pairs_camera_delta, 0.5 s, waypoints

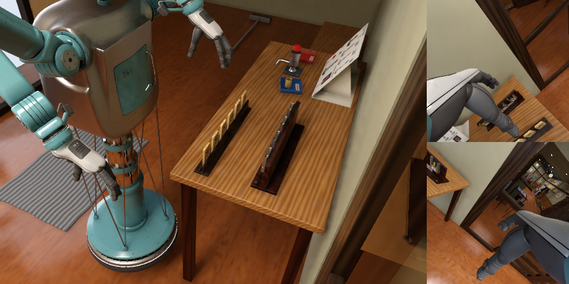R -284 104 873, -4 75 66, 92 29 -28, 96, tips 15 -12 123, 21 106 124, 4 106 125. L -16 -246 1061, -4 75 65, -90 -32 31, 96, tips 15 11 123, 24 -102 125, 6 -105 125. Base. Camera 1810, 4 -75 -65

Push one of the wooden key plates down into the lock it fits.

R: position x=+0 y=+0 z=+0 | L: position x=+6 y=+39 z=+65 rotation rx=-1.5 ry=+32.9 rz=+29.0 grip=-33 thumb thumb_x=+0 thumb_y=-16 thumb_z=+1 index index_x=+0 index_y=+23 index_z=+0 middle middle_x=+0 middle_y=+23 middle_z=+0 | base forward=+0 left=+0 turn_left=+0.0
